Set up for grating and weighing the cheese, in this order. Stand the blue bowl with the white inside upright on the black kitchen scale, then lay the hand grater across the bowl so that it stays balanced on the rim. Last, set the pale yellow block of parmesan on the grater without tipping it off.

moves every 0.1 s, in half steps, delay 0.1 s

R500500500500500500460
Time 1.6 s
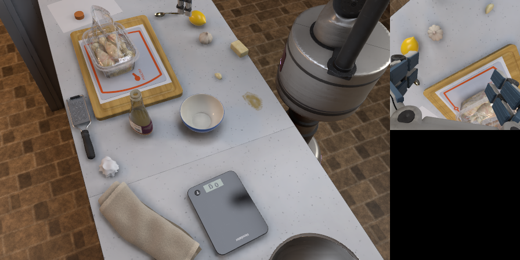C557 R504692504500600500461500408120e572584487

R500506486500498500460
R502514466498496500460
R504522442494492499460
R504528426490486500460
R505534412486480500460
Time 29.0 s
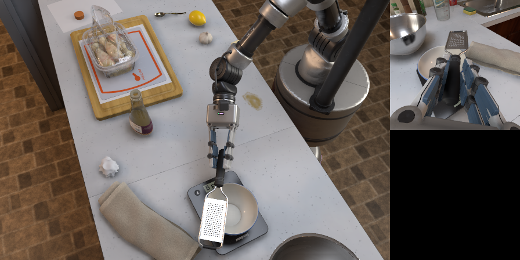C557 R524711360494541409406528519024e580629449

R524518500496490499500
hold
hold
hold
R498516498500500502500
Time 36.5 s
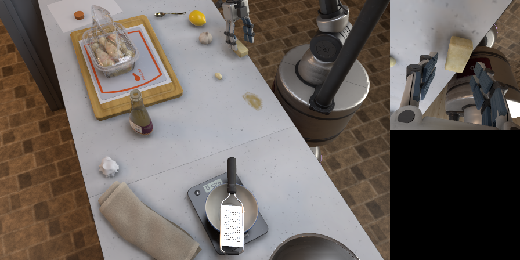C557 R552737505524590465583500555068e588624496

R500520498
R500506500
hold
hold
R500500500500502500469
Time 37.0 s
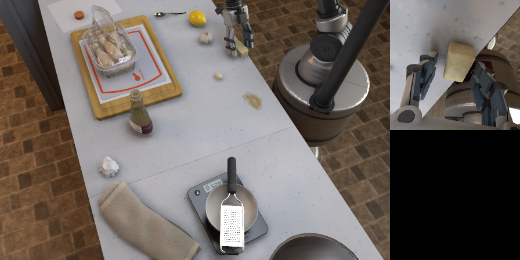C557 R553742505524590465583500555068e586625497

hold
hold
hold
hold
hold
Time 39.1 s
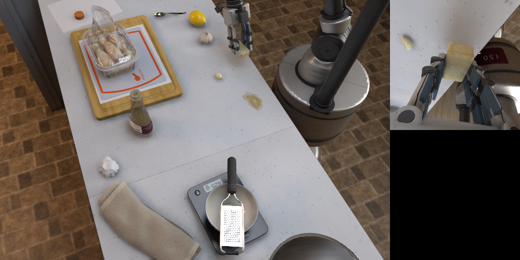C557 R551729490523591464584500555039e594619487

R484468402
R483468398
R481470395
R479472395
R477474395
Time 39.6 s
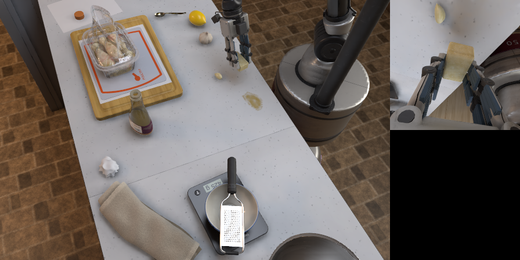C557 R547722468523591465584499555039e599617477

R475476394
R473478392
R473480392
R475482392
R477484393
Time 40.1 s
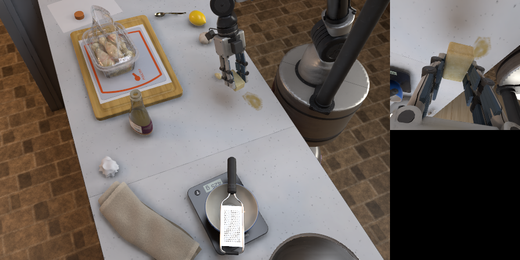C557 R540715438523591465584499555039e596618470

R478484391
R478486391498504502500
R478488389498508502500
R480488391500514502500
R482490390500520500500
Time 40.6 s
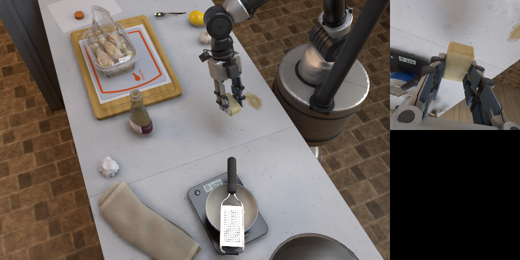C557 R535712409522591465585500553039e590621460

R484490390500524500500
R486492390500526502500
R488494389500526502500
R492494389500524502500
R494496388500524502500
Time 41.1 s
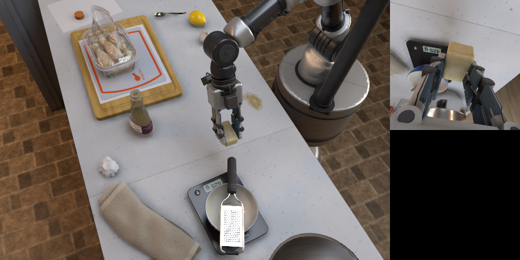C557 R531710381514592462594500535039e586625449

R496496390500524502500
R498498388502524500500
R500500389502524500500
R502502389500524500500
R504502389500524502500
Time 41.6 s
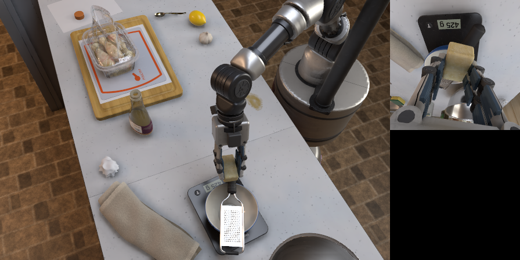C557 R530709351506592462599499514039e583634433

R505506395500522502500
R505510408500520500500
R504514426500514500500
R503520446500508502500
R502520466
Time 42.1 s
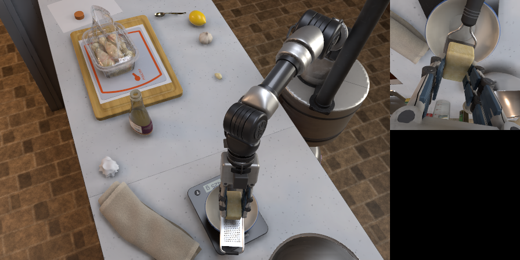C557 R532711326499593463600500497039e581649416

R500508486498502500500
hold
R500498502498500500500
R500500500
hold
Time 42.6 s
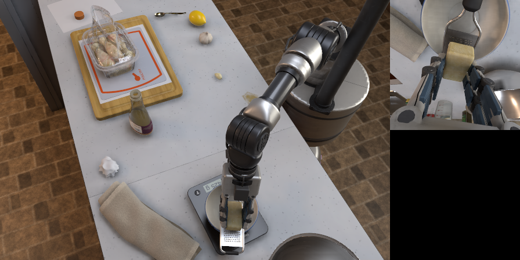C557 R532713322498593462600500495039e581653413

R498506500
R500518500
R500526500
R500524500
R500516502
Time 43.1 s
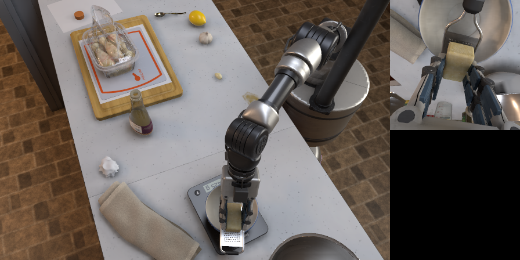C557 R532717322498593462600500495039e581653413

R500512502
R500508500
hold
hold
hold
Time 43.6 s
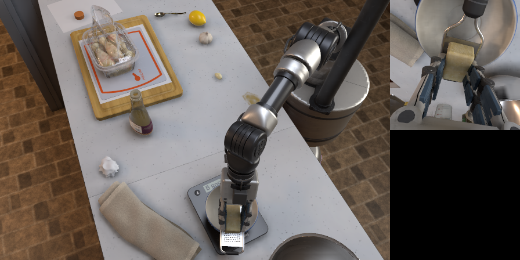C557 R532720322498593462600500495039e581653413

hold
R500502500500500500529
hold
hold
hold
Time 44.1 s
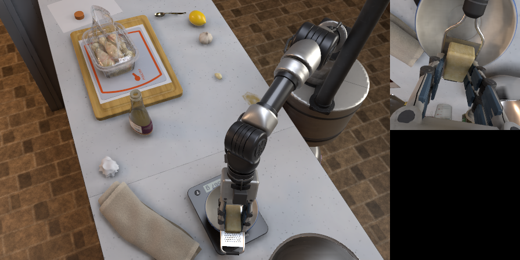C557 R532720322498593462600500495047e581653413

R500500500
hold
R500488500
R500470500
R500448502
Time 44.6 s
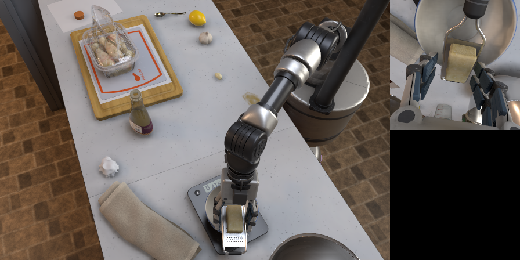C557 R532720322498593462600500495069e581653413

R497432506
R493430517
R487438532
R482446546
R477448555
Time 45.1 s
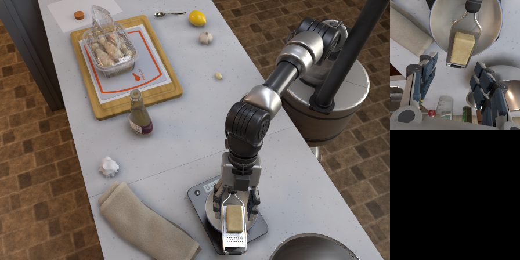C557 R531703326498593462600500495068e581650416

R479456555
R480462547
R487474532
R493488515
hold
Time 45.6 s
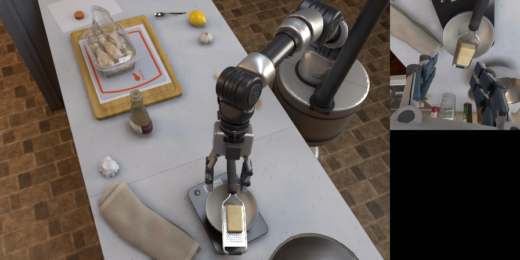C557 R526692338498592462600500495069e580642424

hold
hold
hold
hold
hold
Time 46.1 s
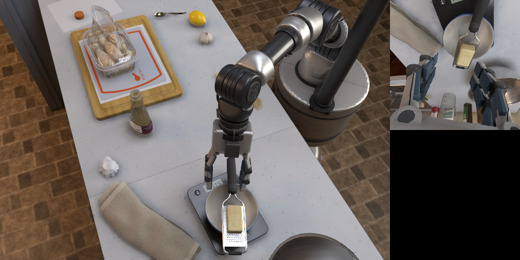C557 R525692339498593462600500495068e580642424

hold
hold
hold
hold
hold
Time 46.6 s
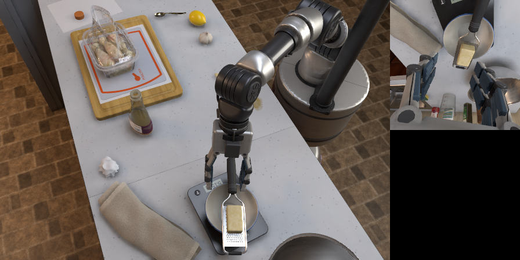C557 R526692338498593462600500495068e580642424

done
